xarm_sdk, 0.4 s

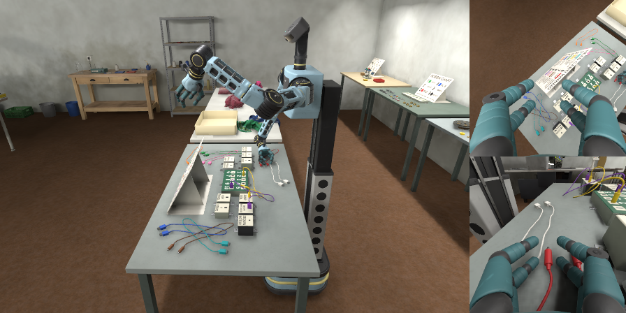R 186 -210 29, -21 92 -34, 97 22 -1, 26, tips 19 -21 131, 19 21 131, -19 21 131, -19 -22 131. L 574 362 594, 39 -40 -83, -71 -70 0, 40, tips 19 28 131, 19 -28 131, -19 -28 131, -19 28 131. Base. Camera 321 1536 888, 5 -90 -43, -100 -4 -2
right.set_servo_cartesian([186.1, -209.8, 28.9, -178.8, -70.1, 101.7])
right.set_gripper_position(196)
right.move_thumb(18.6, -20.8, 130.7)
right.move_index(18.6, 21.1, 130.6)
right.move_middle(-18.6, 20.9, 130.7)
right.move_ring(-18.6, -22.2, 130.9)
left.set_servo_cartesian([574.2, 362.2, 593.7, 179.8, -33.9, -45.2])
left.set_gripper_position(306)
left.move_thumb(18.6, 28.3, 131.3)
left.move_index(18.6, -28.1, 131.4)
left.move_middle(-18.6, -27.9, 131.0)
left.move_ring(-18.6, 27.9, 130.8)
base.move(0.0, 0.0, 0.0)

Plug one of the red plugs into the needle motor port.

right.set_servo_cartesian([186.5, -209.9, 27.5, -179.7, -70.0, 102.6])
right.set_gripper_position(118)
right.move_thumb(18.6, -14.7, 131.2)
right.move_index(18.6, 15.7, 131.1)
right.move_middle(-18.6, 15.0, 131.2)
right.move_ring(-18.6, -22.2, 131.6)
left.set_servo_cartesian([574.4, 362.1, 593.8, 179.9, -33.8, -45.2])
left.move_middle(-18.6, -27.8, 131.4)
left.move_ring(-18.6, 27.6, 131.0)
base.move(0.0, -0.1, 0.0)
